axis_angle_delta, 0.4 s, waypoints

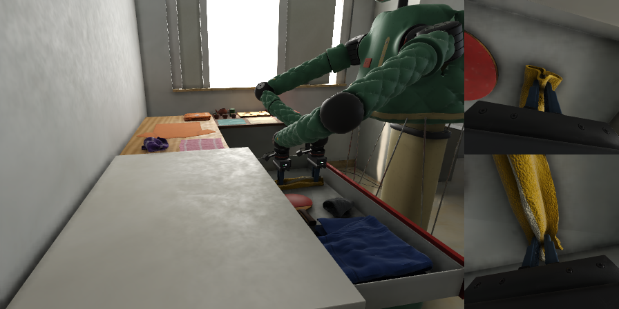R 384 -8 729, 0 0 -100, 1 -100 0, 12. L 562 -7 729, 0 0 -100, 1 -100 0, 11. Base. Camera 969 1187 1285, -14 -94 -32, -99 15 -2

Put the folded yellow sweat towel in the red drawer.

right position: 0.4 0.0 -0.6; rotation: 0.00 0.10 -1.00 0.4; gripper: 0.6
left position: 0.4 0.0 -0.6; rotation: -0.01 -0.14 -0.99 0.4; gripper: 0.6
base: 0.0 0.0 0.0
